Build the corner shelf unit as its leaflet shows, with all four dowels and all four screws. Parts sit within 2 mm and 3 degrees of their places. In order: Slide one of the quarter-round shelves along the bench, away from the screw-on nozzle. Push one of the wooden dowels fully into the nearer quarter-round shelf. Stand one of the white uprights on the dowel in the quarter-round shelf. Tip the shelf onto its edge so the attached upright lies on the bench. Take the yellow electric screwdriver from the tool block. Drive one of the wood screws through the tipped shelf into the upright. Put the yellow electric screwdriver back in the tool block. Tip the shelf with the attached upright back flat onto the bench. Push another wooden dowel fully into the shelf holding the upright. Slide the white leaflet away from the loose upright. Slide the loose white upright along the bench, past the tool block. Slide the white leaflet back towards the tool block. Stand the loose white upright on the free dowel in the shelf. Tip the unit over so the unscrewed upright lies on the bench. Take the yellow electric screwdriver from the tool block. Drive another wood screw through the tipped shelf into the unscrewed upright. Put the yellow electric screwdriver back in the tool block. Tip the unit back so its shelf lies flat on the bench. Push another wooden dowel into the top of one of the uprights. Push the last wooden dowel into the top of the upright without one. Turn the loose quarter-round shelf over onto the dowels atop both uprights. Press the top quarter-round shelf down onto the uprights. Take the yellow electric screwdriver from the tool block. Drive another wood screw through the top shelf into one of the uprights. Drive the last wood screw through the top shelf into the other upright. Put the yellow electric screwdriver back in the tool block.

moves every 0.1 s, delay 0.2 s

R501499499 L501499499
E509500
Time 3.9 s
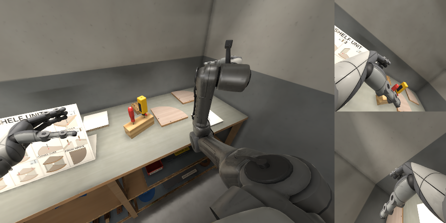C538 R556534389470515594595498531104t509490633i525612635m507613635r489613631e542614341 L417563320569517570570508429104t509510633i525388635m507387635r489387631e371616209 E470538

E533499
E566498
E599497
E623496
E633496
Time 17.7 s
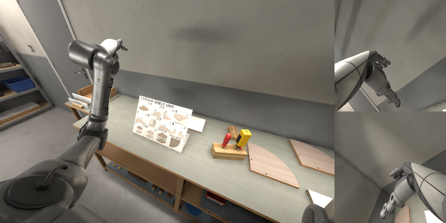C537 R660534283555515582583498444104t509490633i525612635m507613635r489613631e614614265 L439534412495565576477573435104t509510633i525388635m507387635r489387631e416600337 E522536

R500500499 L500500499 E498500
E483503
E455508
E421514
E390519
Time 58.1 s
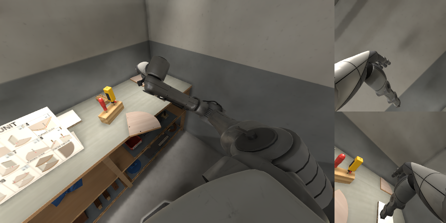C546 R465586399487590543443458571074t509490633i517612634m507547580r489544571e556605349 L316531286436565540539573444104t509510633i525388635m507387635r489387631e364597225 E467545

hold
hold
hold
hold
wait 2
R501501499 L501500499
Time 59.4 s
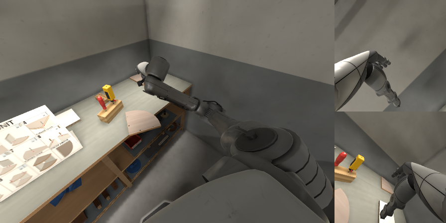C546 R465586399487590543443458571074t509490633i517612634m507547580r489544571e556605349 L315531286436565540539573444104t509510633i525388635m507387635r489387631e364597225 E467545

R501522499e500522499 L502522498e502523500
R501518499e499520500 L501518499e500520501
R501518499e499520500 L501518499e500520502
R501520500e499521500 L501520499e501521501
R501520500e499520500 L501519499e500521501
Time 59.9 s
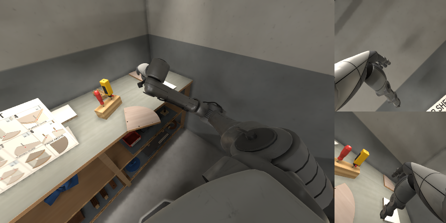C546 R465588399487590543443458571074t509490633i517612634m507547580r489544571e556606349 L316533286436565540539573444104t509510633i525388635m507387635r489387631e365599224 E467545

R501518499e499519501 L501517500e499519502
R502518499e499520501 L502518499e500520502
R502520499e499521500 L502520499e500521501
R501520499e499521500 L501520499e500522501
R500521499e499522500 L501521499e501522501
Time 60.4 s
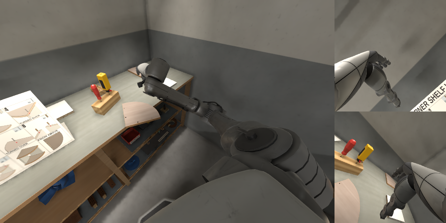C546 R465588399487590543443458571074t509490633i517612634m507547580r489544571e556605349 L316532286436565540539573444104t509510633i525388635m507387635r489387631e365599224 E467545

R501520500e499521500 L501520499e501521501
R501520500e499521500 L501520499e500521501
R501520499e499521500 L501519499e500521501
R501519499e499521500 L501519500e500520501
R501518499e499520500 L501518500e500519501
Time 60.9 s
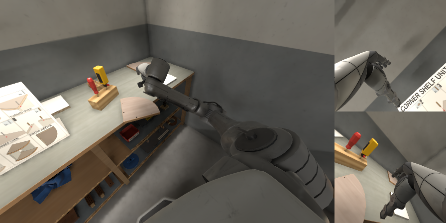C546 R465588399487590543443458571074t509490633i517612634m507547580r489544571e556606349 L315533286436565540539573444104t509510633i525388635m507387635r489387631e365599224 E467545

R501516499e498518502 L501516499e499518502
R501512499e497515503 L502511499e498514503
R501505500 L502505499e498506502
Le500502501
hold
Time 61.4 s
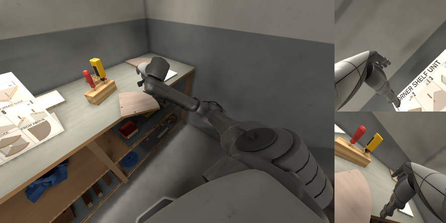C546 R465587399487590543443458571074t509490633i517612634m507547580r489544571e556605349 L315531286436565540539573444104t509510633i525388635m507387635r489387631e364598225 E467545

hold
hold
hold
hold
hold
hold
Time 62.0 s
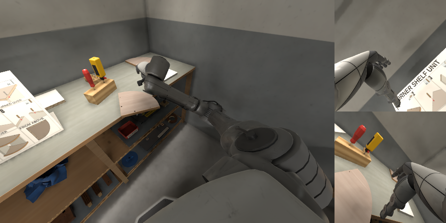C546 R465586399487590543443458571074t509490633i517612634m507547580r489544571e556604349 L316531286436565540539573444104t509510633i525388635m507387635r489387631e364597225 E467545

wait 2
Ri501500500m500500503r500499501
Ri504500501m499504521r500498512
Ri506500501m498527545r499506537
Ri507500501m500552548r499543557
Rm501554531r498562548
Rm502541511r499557522
Rm501521502r502529502
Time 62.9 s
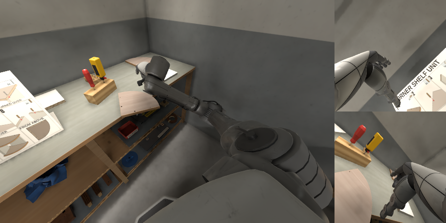C546 R465586399487590543443458571091t509490633i524613635m505582631r487563622e556605349 L316531286436565540539573444104t509510633i525388635m507387635r489387631e364597225 E467545

Rr502516498
Rt501504501i500499501m500498500r501502499
R505499499501496504500t501508501i500495501m500492500r500495499
R510499498502492508500t502511501i500492501m500489500r500490499
R515498498503490511500t502511500i500490500m500489500r500490500
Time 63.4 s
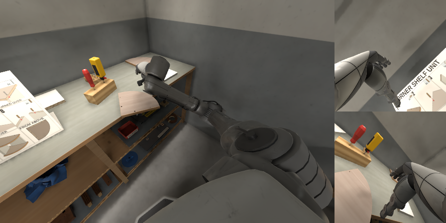C546 R465586399487589543442458570103t509492633i525611635m507610636r489609632e556605349 L316531286436565540539573444104t509510633i525388635m507387635r489387631e364597225 E467545

R516498499503488513500t502511500i500490500m500489500r500490500
R516498499503487514500t502510500i500490500m500489500r500489500
R516498499504487514500t502511500i500490500m500489500r500489500
R516498499504487514500t502511500i500490500m500489500r500489500
R516499499503487514500t502510500i500490499m500495499r500495500
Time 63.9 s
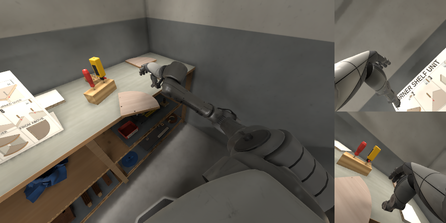C546 R471585398459581541440442555069t512509634i525596636m507592636r489592631e572611341 L316531286436565540539573444104t509510633i525388635m507387635r489387631e364597225 E467545

R515499499503487514500t500503500i500490500m500495500r500495500
R515498499503487514500t500502500i500496500m500497500
R515498499503487514500t500501500m500499500
R514498499504487513500t501517498i500492499m500495499
R513499498504487513500t500501500i500498500m500499500
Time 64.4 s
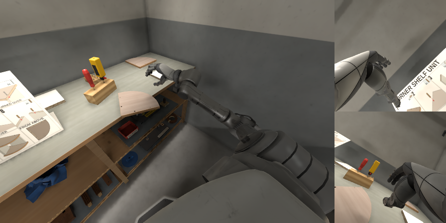C546 R478584397429563531447423535048t513519634i525583636m507582635r489582631e594609330 L315531286436565540539573444104t509510633i525388635m507387635r489387631e364597225 E467545

R512499499503487514500t500508499i500494499m500496499e542418517 L500499499
R514498501502488514500t499493501i500503501m500501501e530401525
R517498502503488514500i500502500m500501500e511423522
R517499502503488514500e496462516
R514501499503486513500
